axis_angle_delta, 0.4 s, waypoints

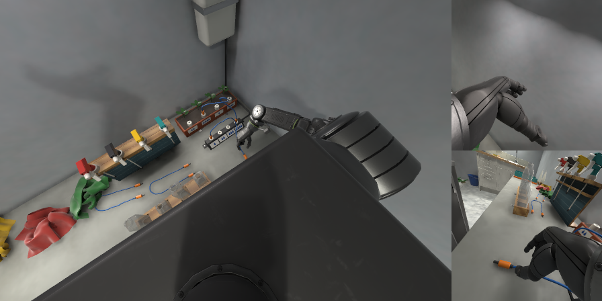R 330 -304 61, -36 12 -93, 31 95 1, 18, tips 12 18 104, 13 61 105, 5 36 62, -8 34 56, -18 33 50. L 435 281 710, 77 -56 -31, -60 -80 -3, 81, tips 13 10 103, 18 -89 104, 3 -89 105, -11 -90 102, -24 -88 86. Base. Head -34 66. Camera 102 -33 784, 34 -23 -91, -56 -83 0

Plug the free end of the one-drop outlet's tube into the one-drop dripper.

right position: -0.6 -0.2 -1.0; rotation: -0.22 0.85 0.48 0.6; gripper: 1.8; thumb: 0.0 0.0 0.0; index: 0.0 0.0 0.0; middle: 0.0 0.0 0.0; ring: 0.0 0.0 0.0; little: 0.0 0.0 -0.1
left position: -0.1 0.0 0.0; rotation: -0.87 0.07 -0.48 0.1
base: 0.0 0.0 0.0
